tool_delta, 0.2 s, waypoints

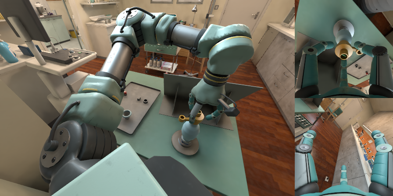R 529 313 -291, 41 7 91, 86 -37 -36, 142, tips 0 -82 147, 71 41 147, -71 41 147. L 186 325 267, 0 100 0, -72 0 -69, 59, tips 0 38 146, 32 -19 146, -32 -18 146. Base. Head 50 42. Camera 548, 0 67 74, 100 0 0

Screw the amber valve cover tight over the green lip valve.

R500500500 L500500499500501432501t500500500i500500500m500500500 E500500
